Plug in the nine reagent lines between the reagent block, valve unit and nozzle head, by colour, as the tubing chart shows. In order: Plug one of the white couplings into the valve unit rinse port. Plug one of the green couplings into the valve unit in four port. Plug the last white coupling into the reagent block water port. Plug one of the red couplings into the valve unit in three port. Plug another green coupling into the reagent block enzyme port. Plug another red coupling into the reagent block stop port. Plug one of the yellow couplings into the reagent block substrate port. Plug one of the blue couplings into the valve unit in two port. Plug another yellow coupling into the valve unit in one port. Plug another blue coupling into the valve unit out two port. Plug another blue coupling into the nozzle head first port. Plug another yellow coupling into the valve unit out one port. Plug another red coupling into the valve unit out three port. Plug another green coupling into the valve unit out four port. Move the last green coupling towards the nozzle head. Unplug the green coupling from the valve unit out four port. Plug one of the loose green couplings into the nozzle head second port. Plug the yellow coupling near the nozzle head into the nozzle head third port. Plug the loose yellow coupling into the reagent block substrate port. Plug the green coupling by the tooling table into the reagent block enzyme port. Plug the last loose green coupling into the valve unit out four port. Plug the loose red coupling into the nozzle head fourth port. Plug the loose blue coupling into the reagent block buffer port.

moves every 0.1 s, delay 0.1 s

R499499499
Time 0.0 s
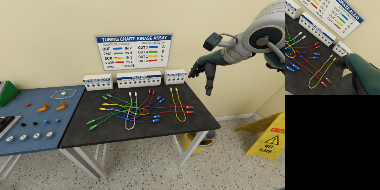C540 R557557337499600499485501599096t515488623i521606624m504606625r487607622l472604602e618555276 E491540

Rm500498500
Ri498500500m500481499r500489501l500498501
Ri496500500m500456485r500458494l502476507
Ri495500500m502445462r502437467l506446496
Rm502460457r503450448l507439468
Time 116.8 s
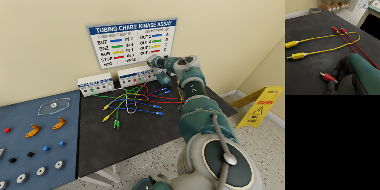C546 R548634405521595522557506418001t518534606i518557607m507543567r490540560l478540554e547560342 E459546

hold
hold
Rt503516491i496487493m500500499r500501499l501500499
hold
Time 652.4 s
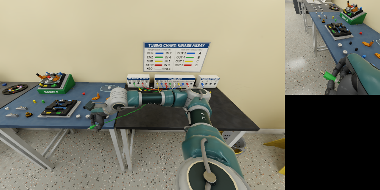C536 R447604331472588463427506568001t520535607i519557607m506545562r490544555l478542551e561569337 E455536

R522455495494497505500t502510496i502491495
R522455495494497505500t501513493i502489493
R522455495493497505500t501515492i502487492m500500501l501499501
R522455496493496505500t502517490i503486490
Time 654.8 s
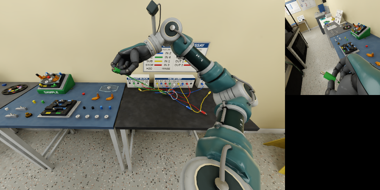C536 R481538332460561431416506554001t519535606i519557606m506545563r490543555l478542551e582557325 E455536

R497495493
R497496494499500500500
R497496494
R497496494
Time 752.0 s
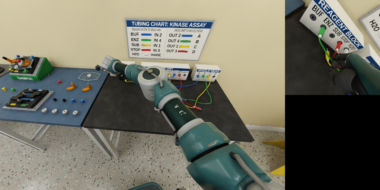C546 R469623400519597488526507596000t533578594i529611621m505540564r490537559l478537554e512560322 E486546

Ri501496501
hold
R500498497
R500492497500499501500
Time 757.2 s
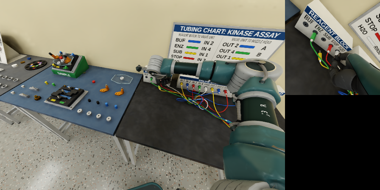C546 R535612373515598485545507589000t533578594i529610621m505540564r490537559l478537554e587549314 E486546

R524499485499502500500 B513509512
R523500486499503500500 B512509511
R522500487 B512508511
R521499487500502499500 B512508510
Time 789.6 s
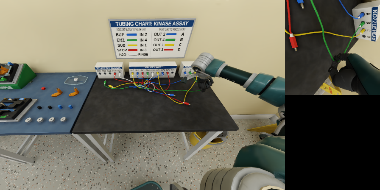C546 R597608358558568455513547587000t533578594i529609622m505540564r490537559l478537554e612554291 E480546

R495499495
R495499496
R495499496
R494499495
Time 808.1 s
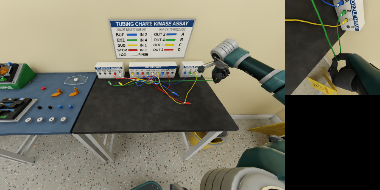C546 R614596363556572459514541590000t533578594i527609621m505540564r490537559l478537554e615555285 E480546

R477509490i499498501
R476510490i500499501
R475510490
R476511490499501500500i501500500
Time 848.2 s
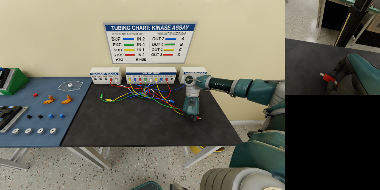C546 R576631332531595495462507408002t518533607i518555609m507546563r490543556l478542551e608554297 E480546

R503499494
R503499494
R503500494
R503500494
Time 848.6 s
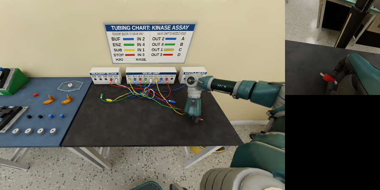C546 R578631330531595495462507408002t518533607i518555609m507546563r490543556l478542551e609555295 E480546

R503499494
R503499494
R504499494
R504500494
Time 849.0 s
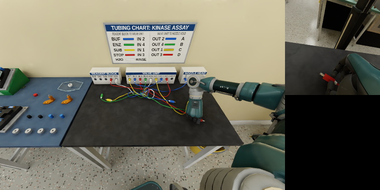C546 R579631328531595495462507408002t518533607i518555609m507546563r490543556l478542551e611555292 E480546

R503499494
R503499494
R503499494
R503499494
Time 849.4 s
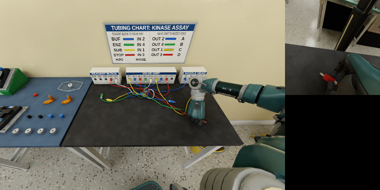C546 R581631326531595495462507408002t518533607i518555609m507546563r490543556l478542551e612556290 E480546

R503499494
R503499495
R503500495
R503500494
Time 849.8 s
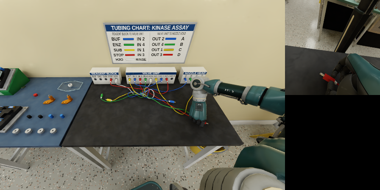C546 R582631324531595495462507408002t518533607i519555609m507546563r490543556l478542551e613556288 E480546

R503499494
R503499494
R503499494
R503499494
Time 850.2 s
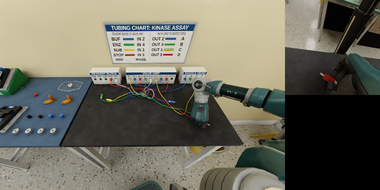C546 R584631322531595495463507408002t518533607i519555609m507546563r490543556l478542551e615557286 E480546

R503499494
R503500494t501510495i503488492
R503500494
R502499495
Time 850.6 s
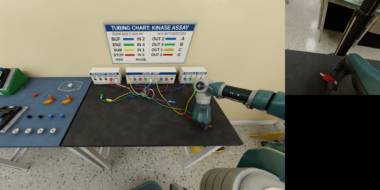C546 R586631320531595495462507408002t518533607i518555609m507546563r490543556l478542551e616557283 E480546

R501499497
hold
hold
R500493498
R500486498501500499500
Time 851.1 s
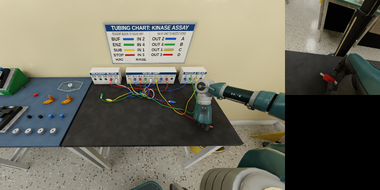C546 R586631320531595495463507408002t518533607i518555609m507546563r490543556l478542551e616557282 E480546

R499480496505500498500
R498479493512500496500
R498487487522500492500e512512462
R497499485528500490500e512516457
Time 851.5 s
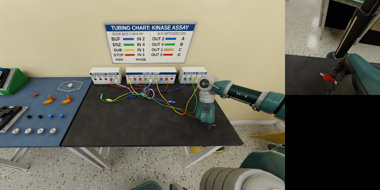C546 R586623318535593506463520409002t518533607i518555609m507546563r490543556l478542551e620559272 E480546

R495511494515500496500e505509481
R494518507495499505500
R496518518479499511500
R498513519473500513500
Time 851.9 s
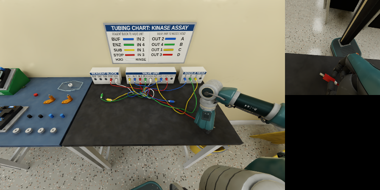C546 R584628319536592517464530412002t518533607i518555609m507546563r490543556l478542551e619559276 E480546

R498507515477501511500
R498503509485500507500
R498501503492500504500
hold
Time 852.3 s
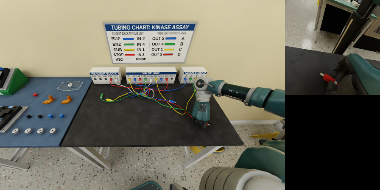C546 R583631323523597488462498408002t518533607i518555609m507546563r490543556l478542551e613556288 E480546

R500500498500500500500
hold
hold
R499502499
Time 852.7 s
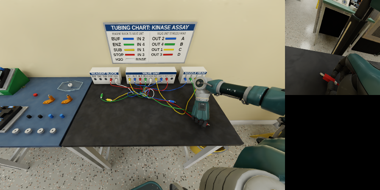C546 R583632323522597487462497408002t518533607i518555609m507546563r490543556l478542551e613556288 E480546

R499506499
R500508499
R500508499
R499505498
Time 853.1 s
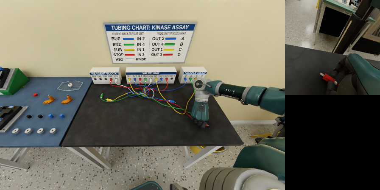C546 R584634323522597487461497408002t518533607i518555609m507546563r490543556l478542551e612556290 E480546

hold
Rt501512494i503486491
Rt502515493i504484489
R499499499t502517491i504482487
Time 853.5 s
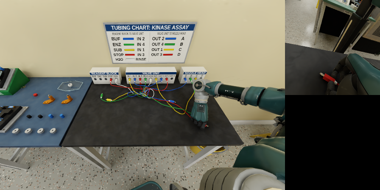C546 R583635323522597487462497408002t519533607i519555609m507546563r490543556l478542551e612556290 E480546

hold
hold
hold
Rt502516491i504483488
R500500499t501508496i502491495
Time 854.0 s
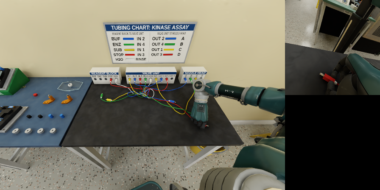C546 R583635323522597487462497408002t519533607i519555609m507546563r490543556l478542551e612556290 E480546

R499501498t500499500i501500500
Ri500501500
Rt500498500i499502500
Rt499498500i499502500
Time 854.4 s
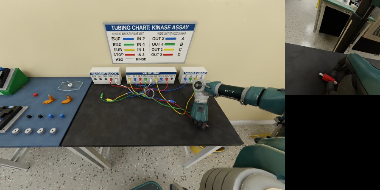C546 R583635323522597488462497408004t519532607i519556609m507546563r490543556l478542551e612556290 E480546

Rt500496500i499503500
Rt499493500i499510499m500499505r500500503l500500502
Rt499494500i499508499m500498507r500498506l501498505
Rt499499500i500504499m500498507r500499503l501496504
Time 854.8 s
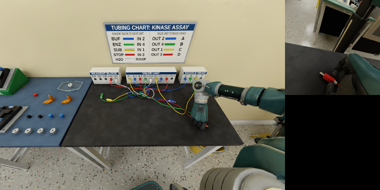C546 R583635323522597487462497408013t518526607i518563609m507545565r490543558l478542552e612556290 E480546

Rt500504500m500500506r500498505l501498504
Rt500504500i500499500m500500504r500498503l500500503
R500499499m500500503r500498503l500500503
Rr500500502
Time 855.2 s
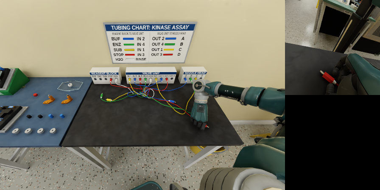C546 R583635323522597487462497408010t518528607i518565608m507543573r490540564l479540558e612556290 E480546

Rr500500502
R499494499l500500501
R499487499
R496478499502496499500
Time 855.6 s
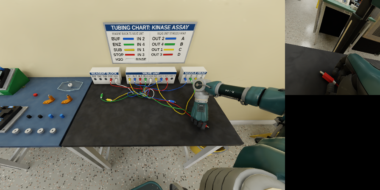C546 R583633323522597488462497408010t518529607i518565608m507543574r490540566l479539559e613556289 E480546

R490471499506490497500
R479469501510480497500
R470471502514470497500
R464474503515464498500
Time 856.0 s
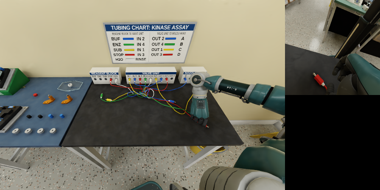C546 R576621325526596508489511401010t518529607i518565608m507543574r490540566l479539560e613555288 E480546

R461477503513461499500
R461482503508459500500
R461486503503459500500e484486524
R460490504499459499500e478483529
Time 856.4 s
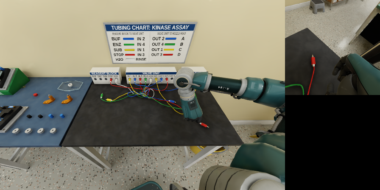C546 R559613327513593533545524414010t518529607i518565608m507543574r490540566l479539560e608550297 E480546

R460493504496459496500e472483533
R463498503494461493500
R466502503493465490500
R473504503494472489500e464488529
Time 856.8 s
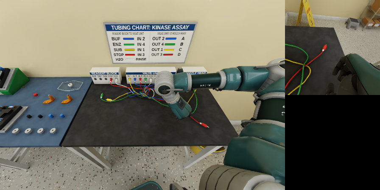C546 R543612329504595530587512452010t518529607i518565608m507543574r490540566l479539560e593544312 E480546

R480503501496480491500e468486521
R488501500498488494500e479488512
hold
hold
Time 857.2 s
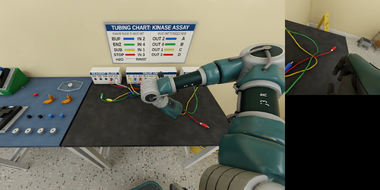C546 R538613330507596527595501470010t518529607i518565608m507543574r490540566l479539560e583540318 E480546

hold
hold
hold
R499494499e502495499
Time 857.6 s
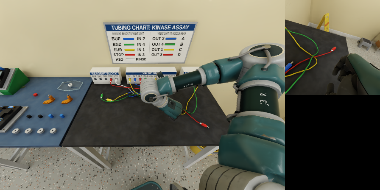C546 R538613330507596527595502470010t518529607i518565608m507543574r490540566l479539560e583540318 E480546

R499485499e502487499
R500478498e502480498
R500476498e503480498
R499478499e502481499
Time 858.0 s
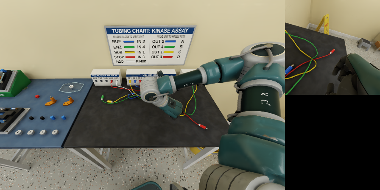C546 R538611330507596527595502470010t518529607i518565608m507543574r490540566l479539560e584539317 E480546

R499481499e501482500
R499487499e500483501
hold
hold
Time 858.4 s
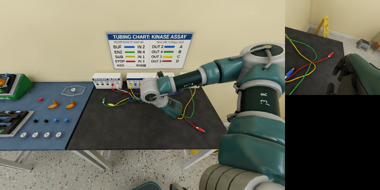C546 R538613330507596527595502470010t518529607i518565608m507543574r490540566l479539560e583540318 E480546

hold
hold
hold
B501501500
B504507500
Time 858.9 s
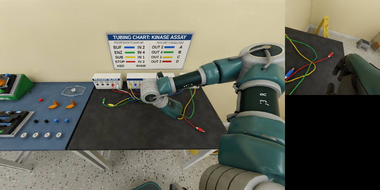C546 R538613330507596527595502470010t518529607i518565608m507543574r490540566l479539560e583540318 E480546

B510517500
B517529500
B522538501
B526546501
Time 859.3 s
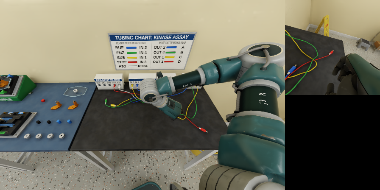C546 R537613330507596527595502470010t518529607i518565608m507543574r490540566l479539560e578539319 E480546

B530551501
B533555500
B533557500
B533557501
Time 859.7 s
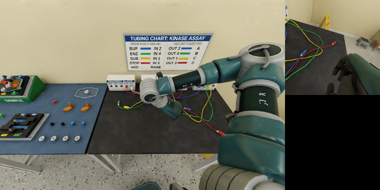C546 R537613330507596527595502470010t518529607i518565608m507543574r490540566l479539560e579540319 E480546

B532555501
B530551501
B527546500
B523538500
